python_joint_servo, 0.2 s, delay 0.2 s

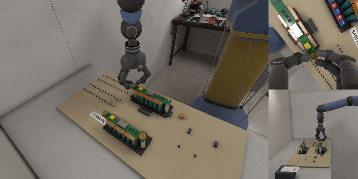R joints 102 66 -111 98 -79 3 167, 715 -560 103, 0 0 -100, 70 -71 0, 13, tips 0 -19 158, 15 16 160, -15 17 161. Torso joints 700. Base. Camera 1147 -312 529, -64 -37 -67, -46 88 -5
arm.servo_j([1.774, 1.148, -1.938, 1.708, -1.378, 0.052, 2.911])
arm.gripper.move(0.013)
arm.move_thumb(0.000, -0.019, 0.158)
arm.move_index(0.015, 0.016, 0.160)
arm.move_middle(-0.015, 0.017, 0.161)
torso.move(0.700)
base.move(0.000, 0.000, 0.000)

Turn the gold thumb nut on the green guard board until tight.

arm.servo_j([1.814, 1.139, -1.998, 1.715, -1.352, 0.066, 2.834])
arm.move_index(0.015, 0.018, 0.160)
arm.move_middle(-0.015, 0.018, 0.161)
torso.move(0.702)
